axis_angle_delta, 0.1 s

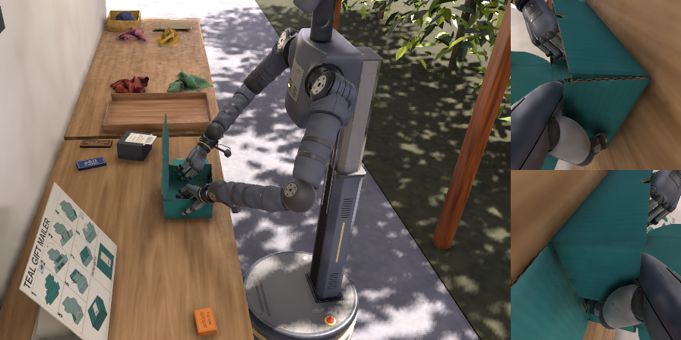R 498 -125 19, 70 -5 -71, 8 100 1, 0, tips 12 42 123, 18 55 125, 4 53 125, -12 51 122, -28 51 110. L 509 109 32, 66 -6 -74, 9 100 -1, 10, tips 15 -35 122, 21 -61 125, 4 -60 124, -13 -58 122, -27 -58 109. Base. Camera 564 1479 1062, -18 -83 -53, -98 18 5

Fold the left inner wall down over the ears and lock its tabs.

right position: -0.3 -0.4 -1.6; rotation: -0.88 -0.12 -0.46 0.8; thumb: 0.6 2.5 -1.2; index: 0.1 -1.5 -0.7; middle: 0.0 -0.8 -0.4; ring: 0.1 -0.4 -0.2; little: 0.1 -0.1 0.0
left position: 0.3 0.4 0.3; rotation: 0.30 0.29 0.91 0.4; gripper: 0.0; thumb: 0.3 -2.2 -0.9; index: -0.1 1.6 -0.6; middle: 0.0 0.8 -0.3; ring: 0.1 0.7 -0.3; little: 0.0 0.1 0.0
